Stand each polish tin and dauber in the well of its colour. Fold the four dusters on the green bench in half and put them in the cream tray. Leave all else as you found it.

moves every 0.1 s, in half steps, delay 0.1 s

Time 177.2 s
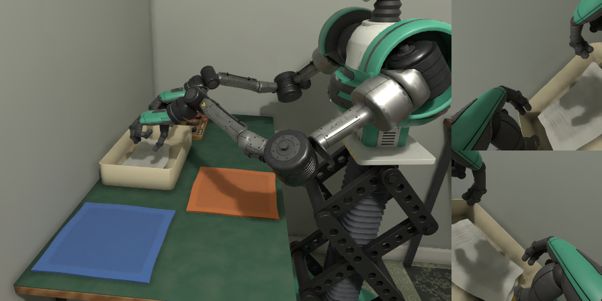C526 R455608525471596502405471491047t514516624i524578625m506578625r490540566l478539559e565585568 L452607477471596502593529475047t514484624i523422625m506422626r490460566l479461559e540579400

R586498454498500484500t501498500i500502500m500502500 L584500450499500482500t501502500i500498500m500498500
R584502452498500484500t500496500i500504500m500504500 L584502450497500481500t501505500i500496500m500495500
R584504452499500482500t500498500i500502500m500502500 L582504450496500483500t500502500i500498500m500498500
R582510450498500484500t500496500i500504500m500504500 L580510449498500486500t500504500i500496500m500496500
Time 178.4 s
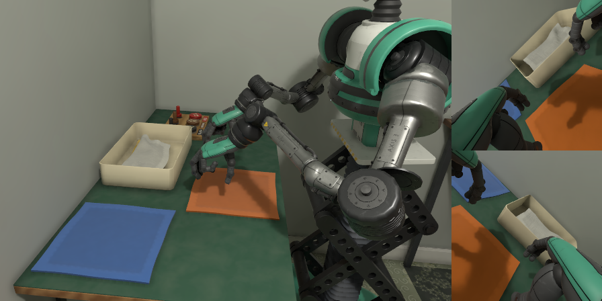C526 R506618495497600500400497492065t515507624i524587625m507587625r490540566l478539559e580595564 L502618446497600500597503474065t515493624i524413625m506413626r490460566l479461559e569577363

R552546479 L554546480
R536538491500500498500 L536538491
R521524497 L521524497
R508512499 L508512499
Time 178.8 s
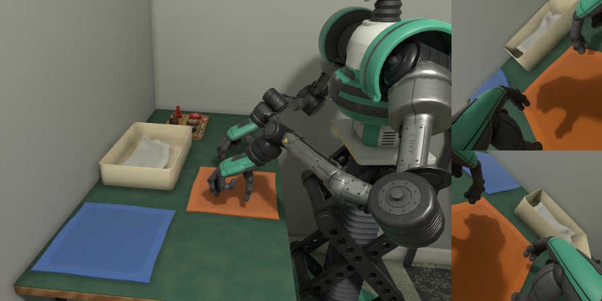C526 R516626491499600500400499492065t515507624i524587625m507587625r490540566l478539559e586596564 L512626442499600500597501474066t515493624i524413625m506413626r490460566l479461559e575576359

R502504500
L500500500
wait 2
R500502500 L500502500
R500506500 L500506502
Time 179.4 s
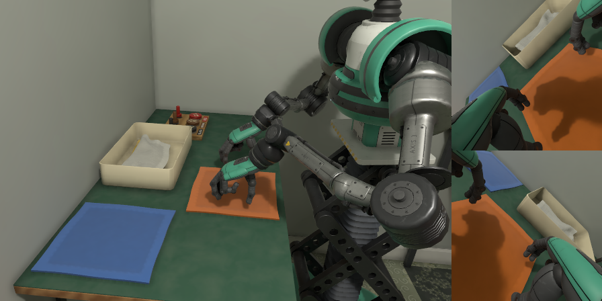C526 R517627491499600500400499492065t515507624i524587625m507587625r490540566l478539559e586596564 L512627442499600500597501474066t515493624i524413625m506413626r490460566l479461559e575576359

R500512498 L502514502500500498500
R502518498500498498500 L502518502
R502522498 L502520502e497504504
R502520500 L501518504e495504505
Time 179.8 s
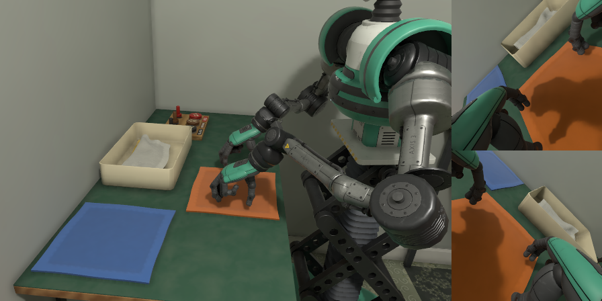C526 R517630491500600500400500491065t515507624i524587625m507587625r490540566l478539559e587596564 L513630443500600500597500474066t515493624i524413625m506413626r490460566l479461559e575577360

R500514500 L502514502498498500500
R500508500 L500508502
hold
hold
